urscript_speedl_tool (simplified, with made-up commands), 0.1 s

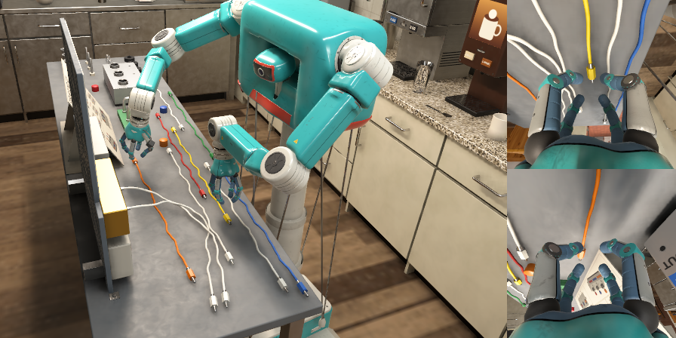R -351 802 1373, -19 97 16, -97 -21 11, 37, tips 0 -25 123, 25 0 123, 0 25 123, -25 0 123. L -30 808 1144, 9 97 -23, 45 17 88, 37, tips 0 25 123, 25 0 123, 0 -25 123, -25 0 123. Base. Camera 881, 3 52 85, 100 -6 0

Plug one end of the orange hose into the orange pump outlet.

right: speedl(in_tool([-0.092, 0.040, 0.041, 0.08, -0.02, 0.52]), a=5)
right: rq_move(180)
right: set_thumb([0.000, 0.000, 0.000])
right: set_index([0.000, 0.000, 0.000])
right: set_middle([0.000, 0.000, 0.000])
right: set_ring([0.000, 0.000, 0.000])
left: speedl(in_tool([0.000, 0.000, 0.000, 0.00, 0.00, 0.00]), a=5)
left: rq_move(180)
left: set_thumb([0.000, 0.000, 0.000])
left: set_index([0.000, 0.000, 0.000])
left: set_middle([0.000, 0.000, 0.000])
left: set_ring([0.000, 0.000, 0.000])
set_base([0.000, 0.000, 0.00])
